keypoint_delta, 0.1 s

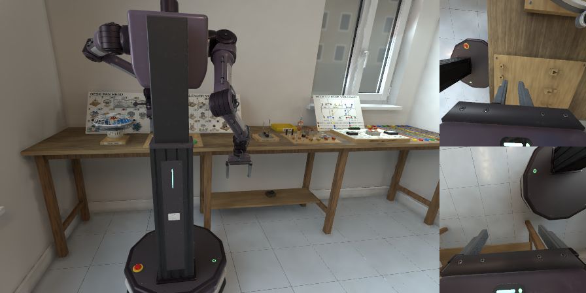R 118 542 1139, 0 100 0, -99 0 -15, 110. L -382 335 1306, 0 100 0, -15 0 99, 22. Base. Camera 1184, 1 31 95, 100 -3 0

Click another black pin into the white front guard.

R500500500 L535520482502500500502501500 B500500500
